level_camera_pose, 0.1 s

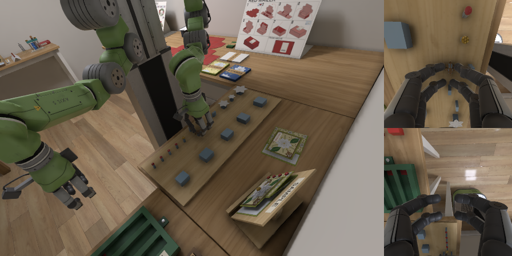R -367 401 242, 2 100 2, -71 0 70, 22, tips 18 -19 131, 18 19 130, -18 19 131, -18 -19 130. L -54 475 507, 2 100 2, -71 0 70, 16, tips 18 18 147, 18 -13 146, -18 -10 146, -18 11 146. Base. Camera 1312, -12 67 73, 98 18 0
R408600311502600502429500570022t500500500i500500500m500500500r500500500 L487619377502600502429500570016t500500500i500500500m500500500r500500500 B500500500

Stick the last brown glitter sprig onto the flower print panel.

R408600311502600503429500570022t500499500m500500499 L487619377502600502428500570001t500495498i500501499r500499500
